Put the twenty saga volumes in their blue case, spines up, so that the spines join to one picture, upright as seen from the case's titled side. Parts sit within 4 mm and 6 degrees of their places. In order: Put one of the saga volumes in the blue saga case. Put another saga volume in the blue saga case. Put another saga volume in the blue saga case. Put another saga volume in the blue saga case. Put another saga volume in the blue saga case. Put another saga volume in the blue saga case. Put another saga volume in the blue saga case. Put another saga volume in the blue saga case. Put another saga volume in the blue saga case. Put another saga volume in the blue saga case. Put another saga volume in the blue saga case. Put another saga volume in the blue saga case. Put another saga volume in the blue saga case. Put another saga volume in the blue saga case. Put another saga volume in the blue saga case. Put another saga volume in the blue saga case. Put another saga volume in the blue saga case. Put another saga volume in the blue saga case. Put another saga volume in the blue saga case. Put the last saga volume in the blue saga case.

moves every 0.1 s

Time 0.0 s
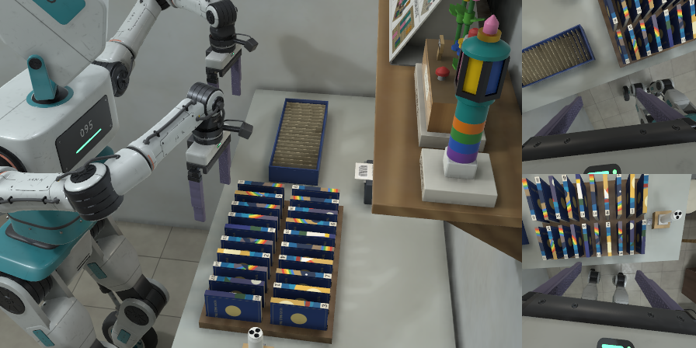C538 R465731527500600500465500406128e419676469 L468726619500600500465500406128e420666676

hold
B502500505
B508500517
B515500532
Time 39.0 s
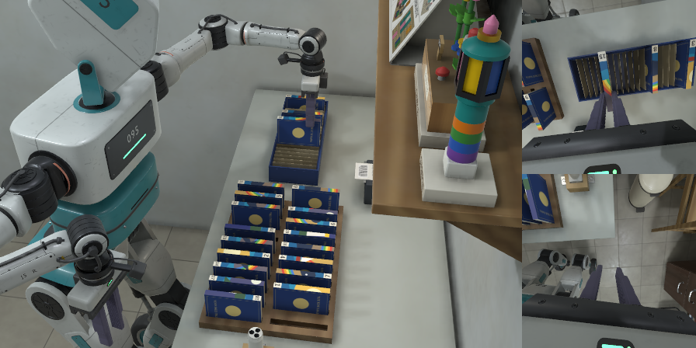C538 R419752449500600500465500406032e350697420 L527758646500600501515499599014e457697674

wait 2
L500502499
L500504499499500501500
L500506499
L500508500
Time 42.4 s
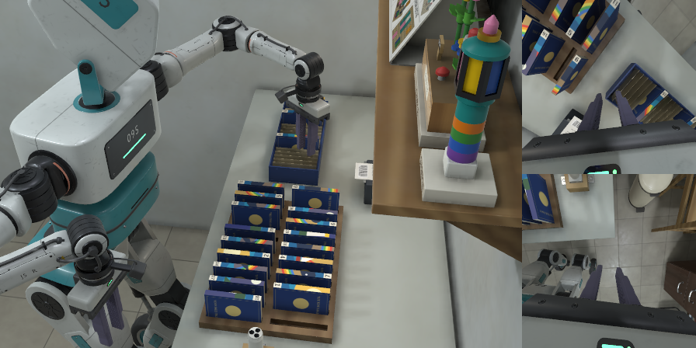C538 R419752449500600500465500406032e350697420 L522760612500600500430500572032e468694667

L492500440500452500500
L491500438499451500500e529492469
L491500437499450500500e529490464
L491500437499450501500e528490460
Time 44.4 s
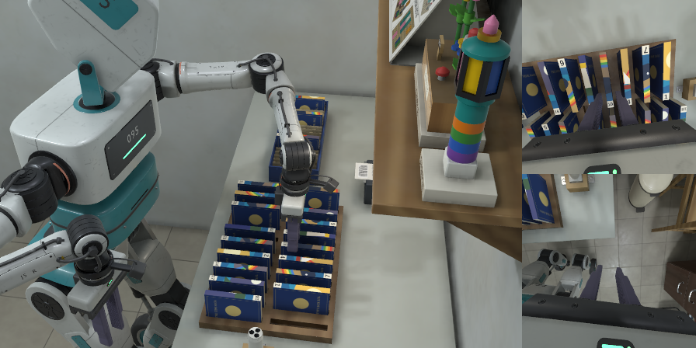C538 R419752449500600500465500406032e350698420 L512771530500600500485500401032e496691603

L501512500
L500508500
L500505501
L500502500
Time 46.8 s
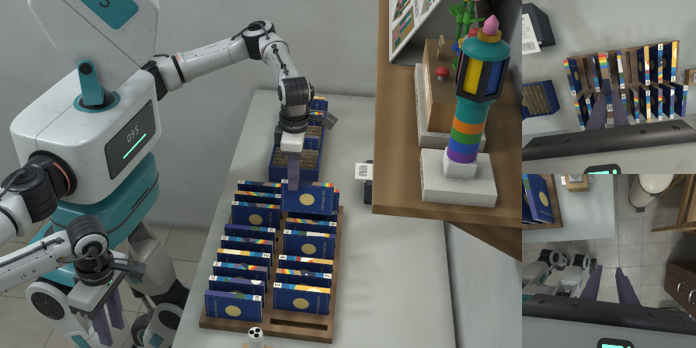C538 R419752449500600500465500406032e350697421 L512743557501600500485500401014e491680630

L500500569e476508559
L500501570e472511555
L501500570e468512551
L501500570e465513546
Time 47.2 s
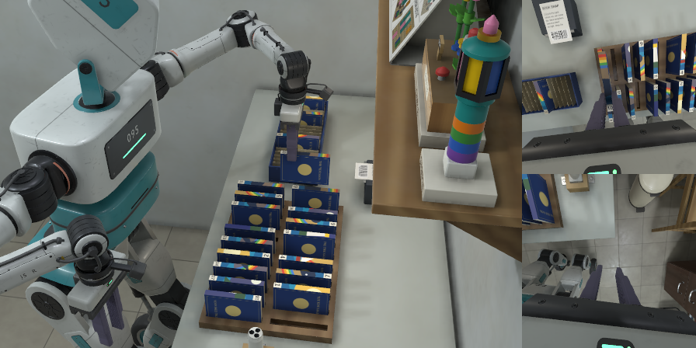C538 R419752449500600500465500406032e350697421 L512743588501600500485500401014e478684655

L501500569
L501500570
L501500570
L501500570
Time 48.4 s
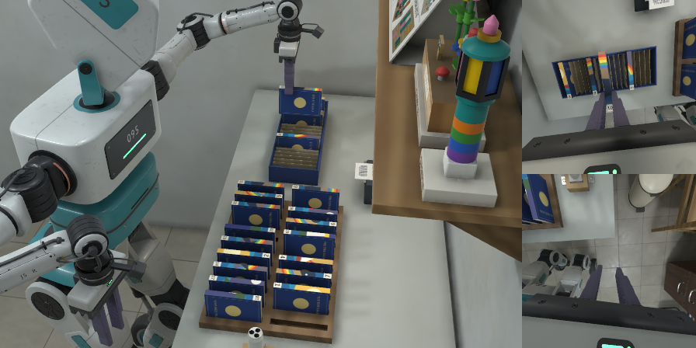C538 R418752449500600500465500406032e350697421 L512743670500600500485500401014e441700681

L502519509
L501526502501500499500
L500529501
L500523500
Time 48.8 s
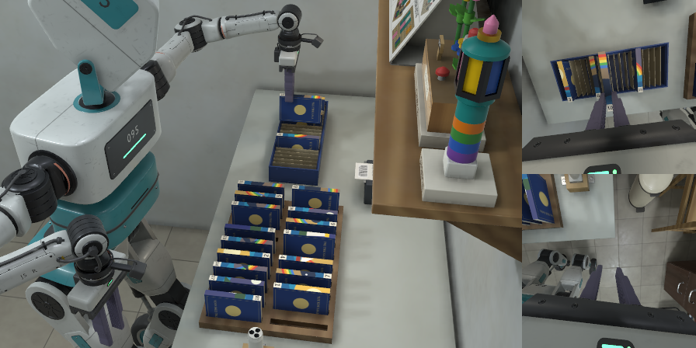C538 R419752449500600500465500406032e350697421 L512754672501600501485501401014e439702681

L500514500
L500506500
hold
hold
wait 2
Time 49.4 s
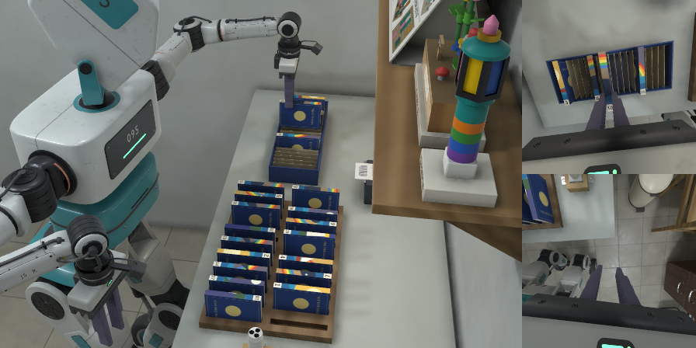C538 R419752449500600500465500406032e350697421 L512758672501600501485501401014e438702682

L501502499
L501504499
L501506499
L500507499
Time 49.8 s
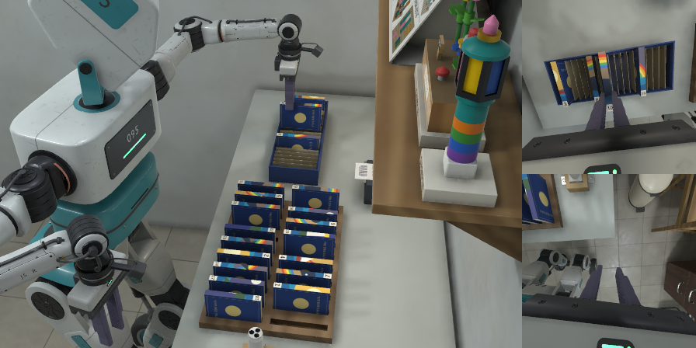C538 R419752449500600500465500406032e350697421 L513760672501600501485501401014e438702681

L500508500
L500508500
L500506500
L499504500
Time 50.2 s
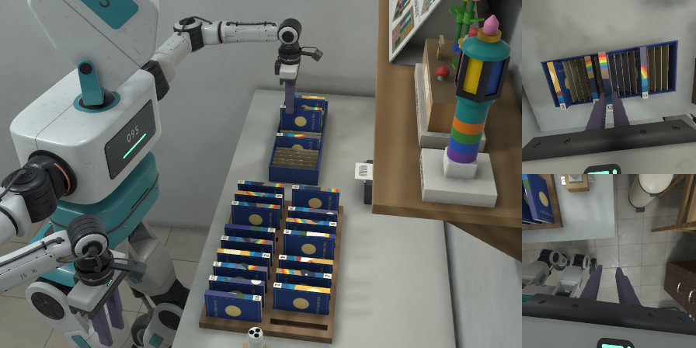C538 R419752449500600500465500406032e350697421 L513763672501600501485501401014e438702682

hold
hold
L500508500
L500517500
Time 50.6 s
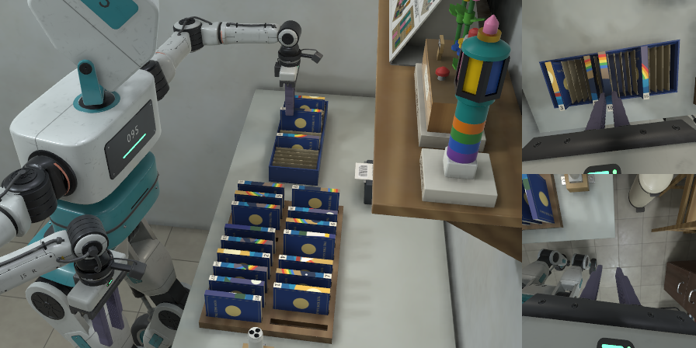C538 R418752449500600500465500406032e350697421 L513766672501600501486501401014e438702682

L500520500
L500518500
L500513500
L500508500500500501510
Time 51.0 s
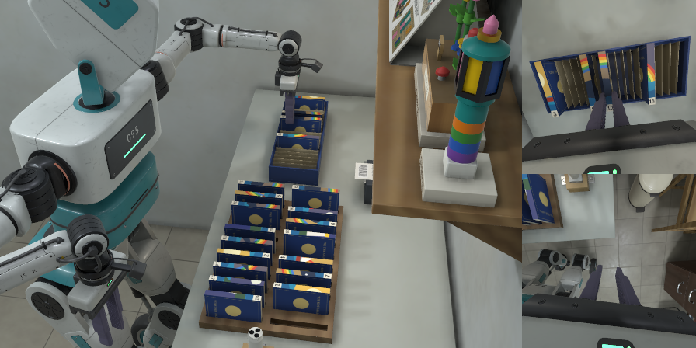C538 R419752449500600500465500406032e350697421 L513773672501600501486501401014e438702682

L500503500500500501509
L500500500500500500500
hold
hold
hold
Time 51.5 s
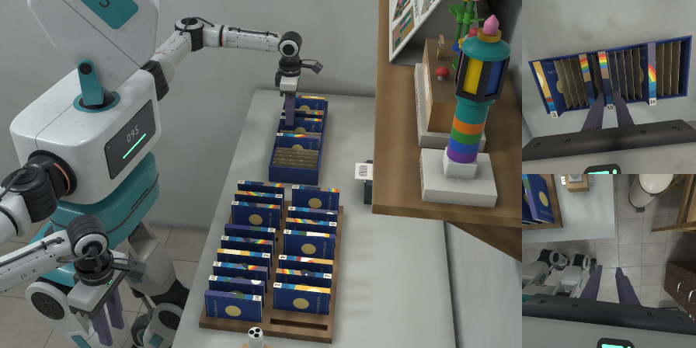C538 R418752449500600500465500406032e350697421 L513773672501600501486501401023e438702682

L500498499
L499491498
L498482495500500500509
L496474484
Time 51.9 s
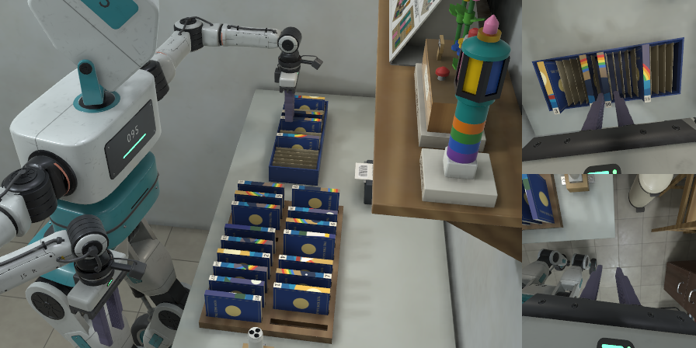C538 R418752449500600500465500406032e350697421 L512767670501600501486501401023e438702682

L492471472
L488480457e501503499
L484492445
L482499437
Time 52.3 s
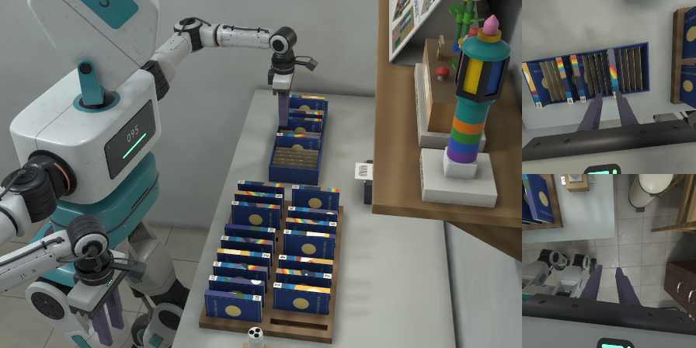C538 R419752449500600500465500406032e350697420 L507760650501600502486502401032e438702681

L480501434499500501500
L480501433
L480501432
L480501432
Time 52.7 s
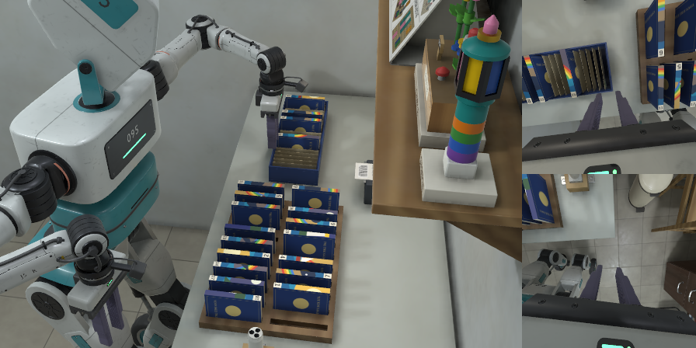C538 R418752449500600500465500406032e350697420 L498760621501600502486502401032e448699679

L480500432
L480500432498500501500e545482472
L480501432
L481500433
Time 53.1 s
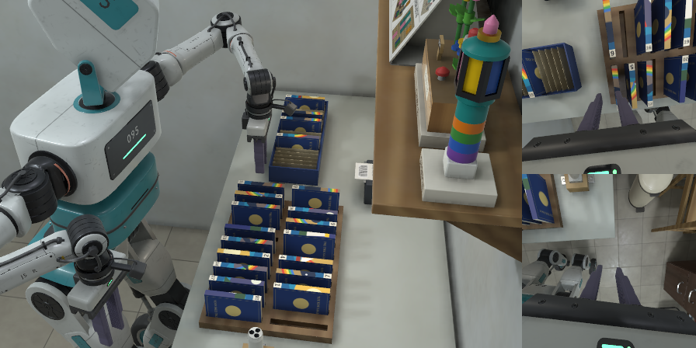C538 R418752449500600500465500406032e350697420 L490760593501600501486502401032e467691667

L480501432
L480502431e545483440
L480504431e539484434
L480507432
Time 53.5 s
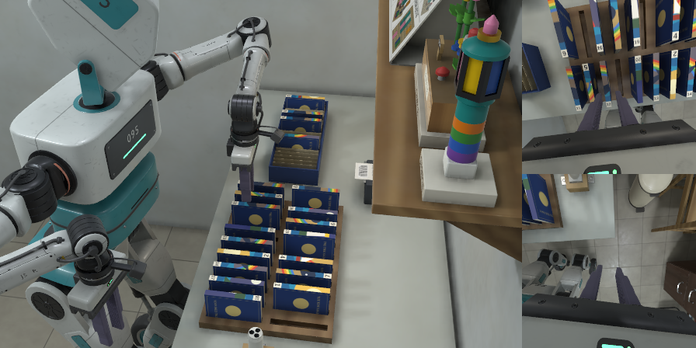C538 R419752449500600500465500406032e350697420 L482761564501600501486502401032e487684641

L480510433
L483512440
L486511449498500501500
L490509464
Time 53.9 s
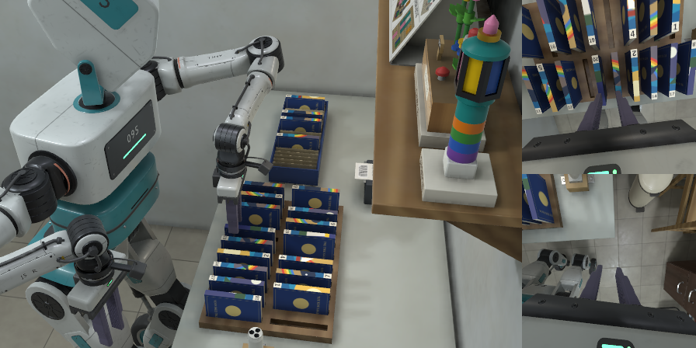C538 R418752449500600500465500406032e350697420 L475766540500600501486501401032e495684613

L494506477e501501477
L497502489
L499501496
hold
hold
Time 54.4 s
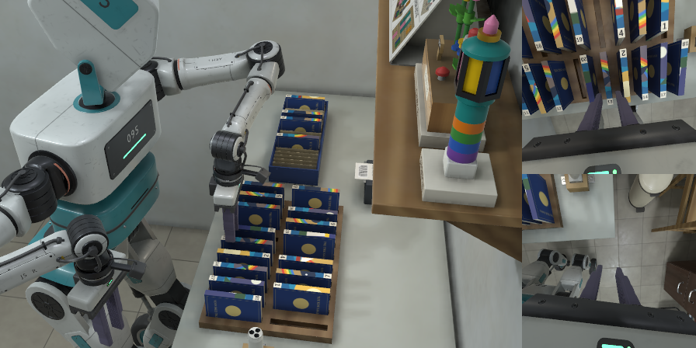C538 R418752449500600500465500406032e350697420 L474767536500600500486500401032e495684607

L502507500500501500500
L502513500
L501515500
L501512499
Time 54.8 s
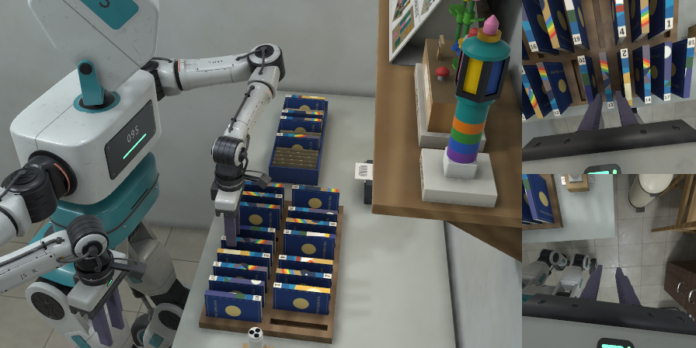C538 R419752449500600500465500406032e350697420 L474771536500600500485500401032e496687606

L500508500
L500505500
hold
hold
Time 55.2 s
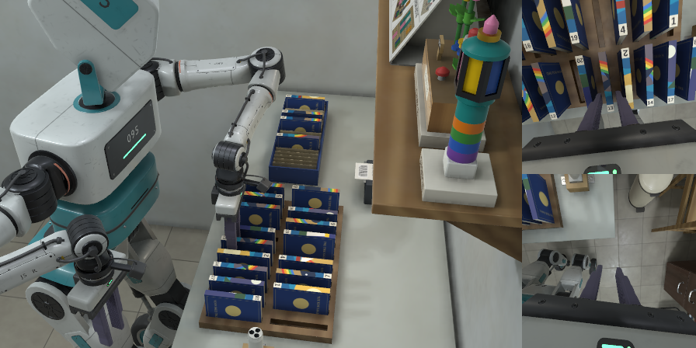C538 R418752449500600500465500406032e350697420 L474774536500600500485500401032e496688606

L500500500500500500468
hold
hold
hold
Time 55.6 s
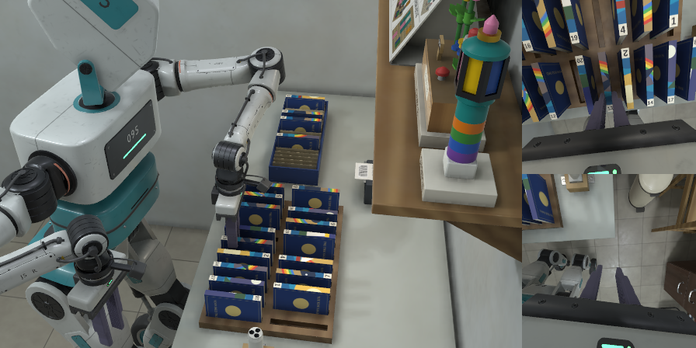C538 R418752449500600500465500406032e350697420 L474774536500600500485500401014e496688606

hold
hold
L500491500
L500479500
L500460500
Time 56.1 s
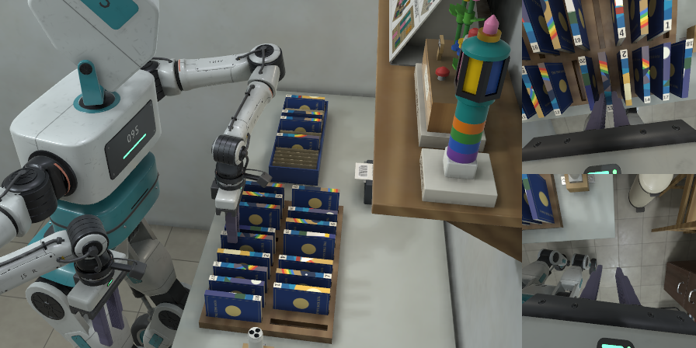C538 R419752449500600500465500406032e350697420 L474768536500600500485500401014e496686607

L500446501e494471507
L502444507e493470513
L505451516e493478521
L509468530e493488534
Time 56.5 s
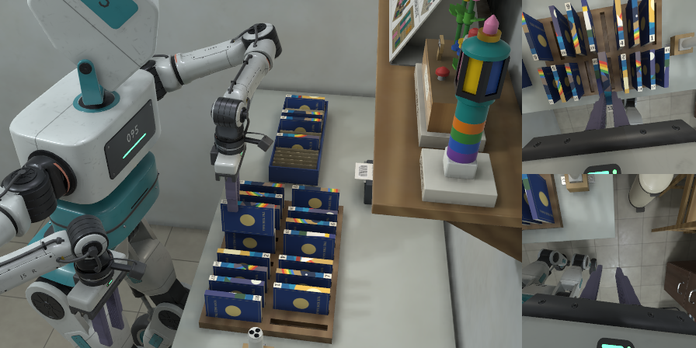C538 R418752449500600500465500406032e350697421 L476745541500600500485500401014e493675613

L513484543
L517494555
L519498563
L520500567
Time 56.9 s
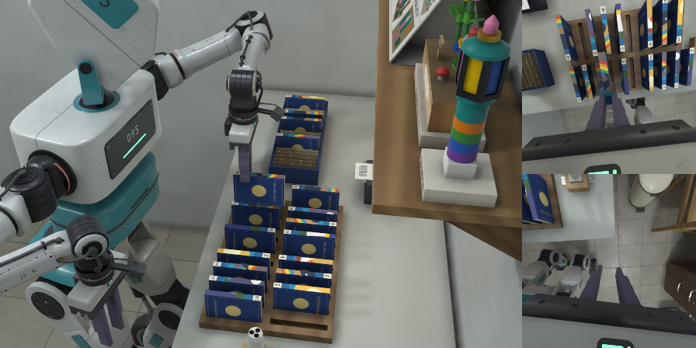C538 R419752449500600500465500406032e350697421 L483743566500600499485499401014e487678638

L520500567
L520500567e462518556
L521501567e458518550
L521500567e457520543
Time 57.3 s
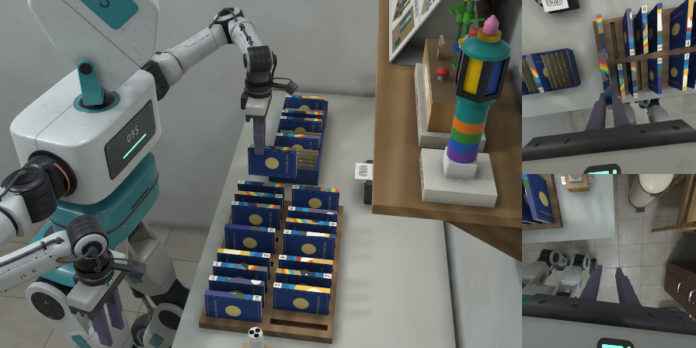C538 R418752449500600500465500406032e350697421 L492743595499600499485499401014e470687663

L521500567
L521500567
L521500568
L521500568
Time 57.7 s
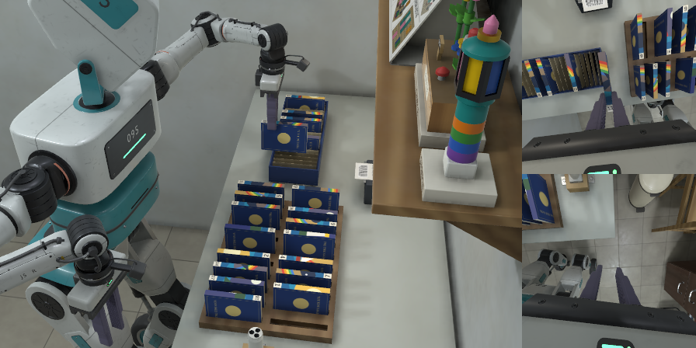C538 R419752449500600500465500406032e350697421 L500743624499600499485499401014e453696676

L521500567502499499500
L521500565
L520500561
L516501549
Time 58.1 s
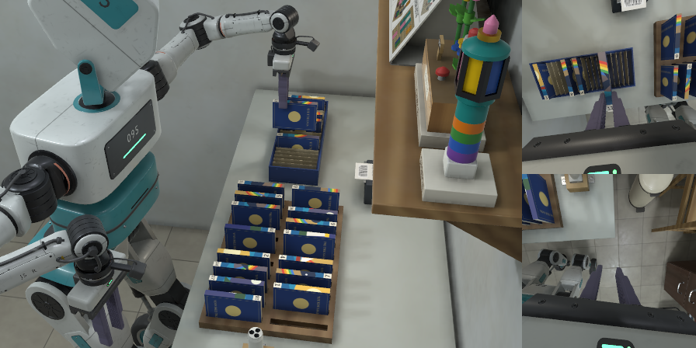C538 R419752449500600500465500406032e350697421 L508743651499600499486499401014e444699680

L512504536
L508511521
L504519509e495505501
L501526503e495505500
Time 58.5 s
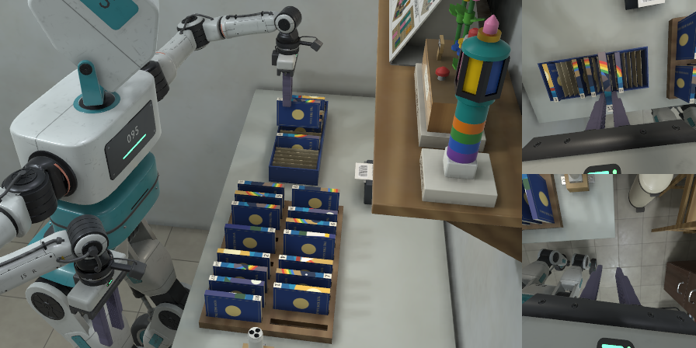C538 R418752449500600500465500406032e350697420 L510749658500600500486500401014e442700681

L501528500e494505501
L501522499
L500515500
L500507500
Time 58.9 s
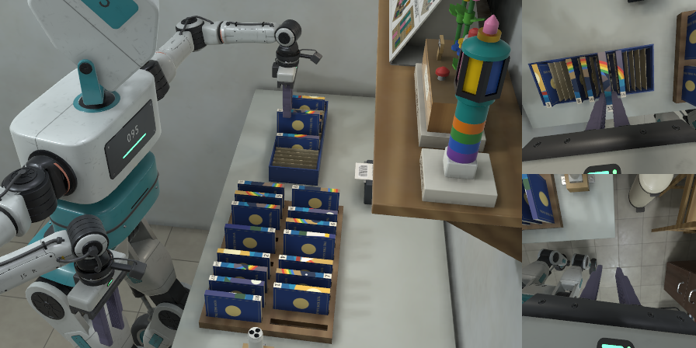C538 R419752449500600500465500406032e350697421 L510758658500600501486501401014e440702681

hold
hold
L500501499
L501503499
L501506499
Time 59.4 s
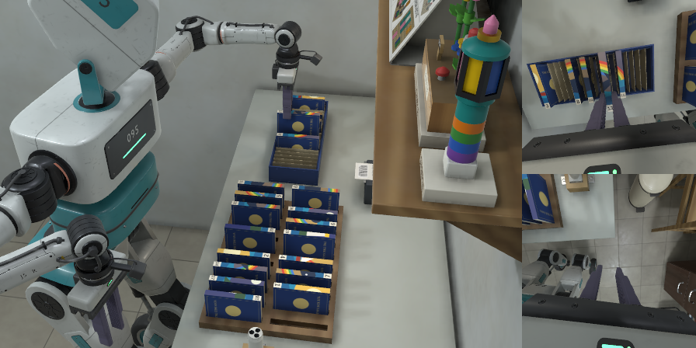C538 R418752449500600500465500406032e350697421 L511759658500600501486500401014e440702681

L500508500
L500508500
L500507500
L500505500
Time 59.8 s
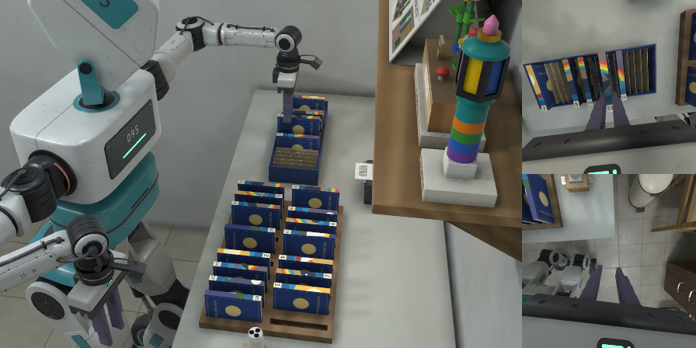C538 R419752449500600500465500406032e350697421 L511762658500600501486501401014e440702681

L499504500
hold
hold
hold
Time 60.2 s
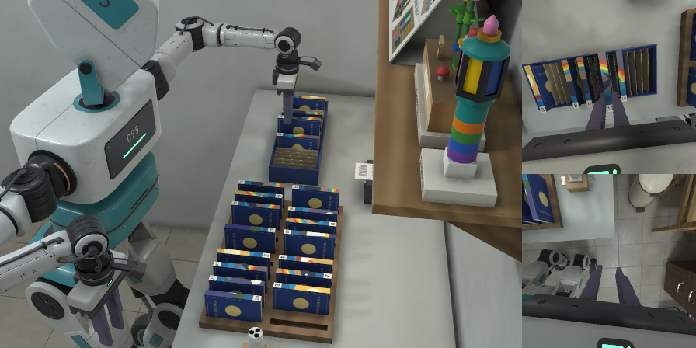C538 R419752449500600500465500406032e350697421 L511763658501600501486501401014e439702681

L499509500
L500517500
L500520501
L500518500
